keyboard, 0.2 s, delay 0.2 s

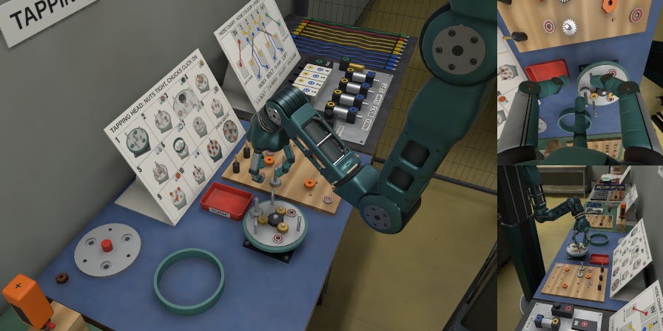R 39 713 754, 0 100 -1, 44 0 -90, 39, tips 0 -28 153, 24 14 152, -24 14 152. Base. Camera 846, 0 68 73, 100 1 0

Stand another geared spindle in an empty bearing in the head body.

> d16 f10 w41 e3 x1
